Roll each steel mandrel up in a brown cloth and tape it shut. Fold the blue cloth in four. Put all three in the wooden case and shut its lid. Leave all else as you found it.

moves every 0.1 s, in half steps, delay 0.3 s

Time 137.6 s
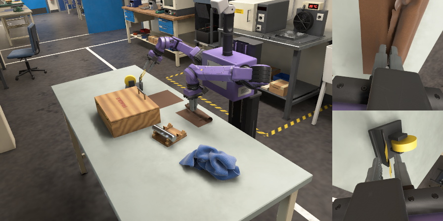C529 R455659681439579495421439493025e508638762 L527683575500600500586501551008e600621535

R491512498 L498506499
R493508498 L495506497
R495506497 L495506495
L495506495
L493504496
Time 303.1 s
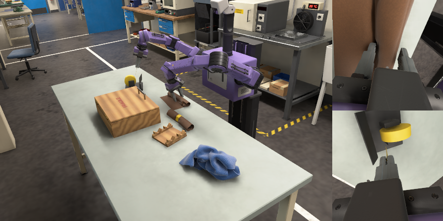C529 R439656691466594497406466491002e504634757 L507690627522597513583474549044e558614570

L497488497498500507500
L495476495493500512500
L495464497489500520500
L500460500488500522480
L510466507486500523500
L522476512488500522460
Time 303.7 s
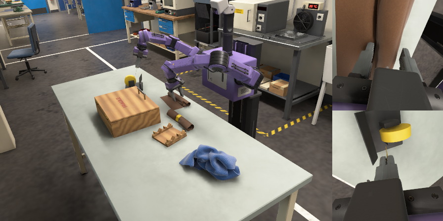C529 R439656691466594497406466491002e504634757 L506688626518598511584479550050e561610570

L532486518490500517479
L535494519493500512500e524474504
L525498514496500507500
hold
hold
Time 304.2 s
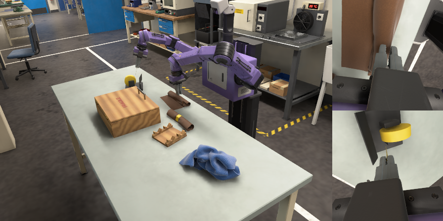C529 R439656691466594497406466491002e504634757 L510682628502600502586497551008e568602572

hold
hold
hold
L505510503
L507518504498502501500
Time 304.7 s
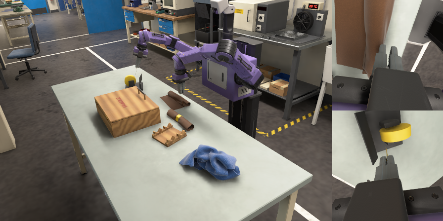C529 R439656691466594497406466491002e504634757 L512682630500600501586500551008e568601572

L507522502
L502518501
L500514500
L500510500
L499506498
L498504499
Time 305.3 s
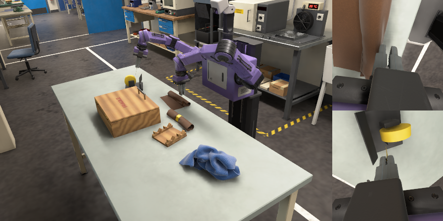C529 R439656691466594497406466491002e504634757 L513685630500600500587500550008e567602573

L497502497
L495500497
L495498497
L495496495
L495496495
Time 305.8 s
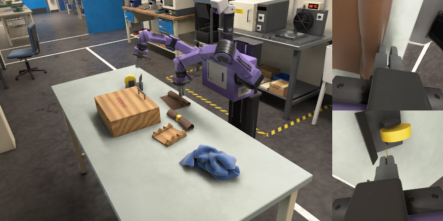C529 R439656691466594497406466491002e504634757 L513687630500600500587500550008e567602573

L495496495
L495498495
L493498496
L493498496
L493498496
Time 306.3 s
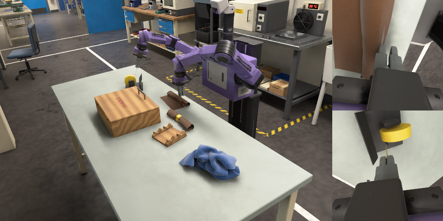C529 R439656691466594497406466491002e504634757 L512686629500600500587500550008e567602573

L495498497
L495498497
L493498496
L493498496
L493500496
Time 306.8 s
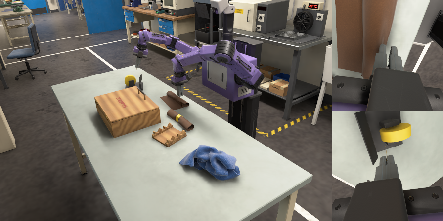C529 R439656691466594497406466491002e504634757 L510685628500600500587500550008e567603573

L495500495
L493500496
L492500494
L492500494
L493502496
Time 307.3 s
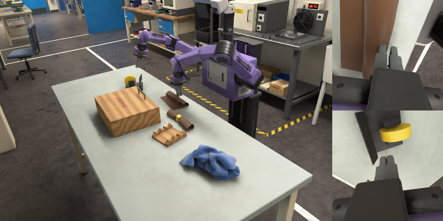C529 R439656691466594497406466491002e504634757 L509685628500600500587500550008e566603573

L493500496
L493502496
L493502496
L493502496
L492502494
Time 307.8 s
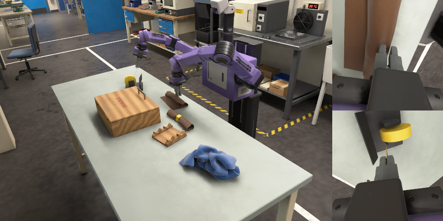C529 R439656691466594497406466491002e504634757 L507685627500600500587500550008e566603573

L492502494
L492504494
L493504496
L493504496
L492504494
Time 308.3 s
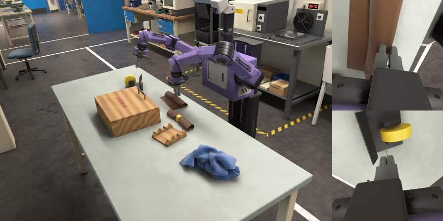C529 R439656691466594497406466491002e504634757 L506684626500600500587500550008e565604573

L490504495e493510496
L490504493
L490504493
L490506495
L492506494
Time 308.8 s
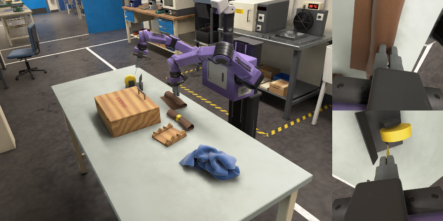C529 R439656691466594497406466491002e504634757 L504684625500600500587500550008e564605572

L492506494
L490506495
L490506495
L492506494
L492506494
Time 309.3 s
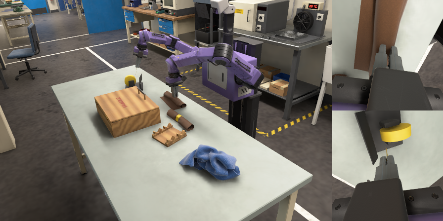C529 R439656691466594497406466491002e504634757 L502684623499600500587501550008e564606572

L490506493
L490506493
L490506493
L492506494
L492506494
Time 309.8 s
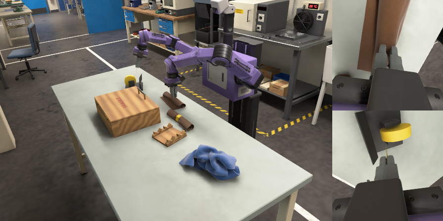C529 R439656691466594497406466491002e504634757 L500684622500600500587500550008e563607572

L490504495
L490504495
L490504493
L490504493
L490504493
